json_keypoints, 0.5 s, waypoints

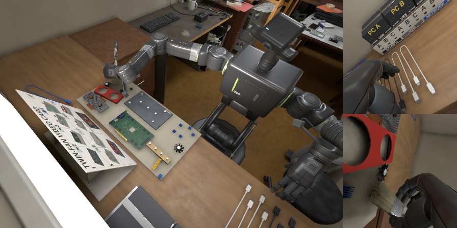R 445 -632 867, -60 -55 -59, 69 -73 -3, 33, tips 14 23 124, 22 71 125, 4 70 125, -13 65 122, -28 68 109. L 420 280 958, 0 0 -100, -100 0 0, 96, tips 15 12 123, 21 -106 124, 4 -106 125, -13 -107 122, -28 -104 102. Base. Camera 829 60 1531, -48 -33 -81, -66 75 9
{"right": {"points": [517.3, -566.1, 937.4, 427.3, -612.5, 867.8, 463.4, -650.7, 866.4], "thumb": [14.4, 22.8, 124.4], "index": [21.6, 70.7, 124.9], "middle": [3.9, 70.1, 125.2], "ring": [-12.6, 65.2, 121.7], "little": [-27.7, 67.5, 109.4]}, "left": {"points": [420.3, 280.4, 1077.8, 362.0, 280.4, 957.9, 478.0, 280.4, 957.6], "thumb": [15.1, 12.0, 123.1], "index": [21.1, -105.7, 124.2], "middle": [4.0, -106.2, 125.3], "ring": [-12.5, -106.9, 121.5], "little": [-28.1, -104.4, 102.2]}, "base": [0.0, 0.0, 0.000]}

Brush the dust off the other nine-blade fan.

{"right": {"points": [519.4, -567.1, 939.7, 434.1, -618.2, 870.0, 459.5, -645.4, 868.7], "thumb": [15.1, 51.2, 115.3], "index": [21.0, 55.8, 120.9], "middle": [4.3, 56.9, 120.2], "ring": [-12.1, 63.8, 121.4], "little": [-27.6, 67.4, 109.4]}, "left": {"points": [420.3, 280.5, 1077.7, 362.1, 280.5, 957.8, 478.1, 280.5, 957.6]}, "base": [-0.1, -0.1, 0.000]}
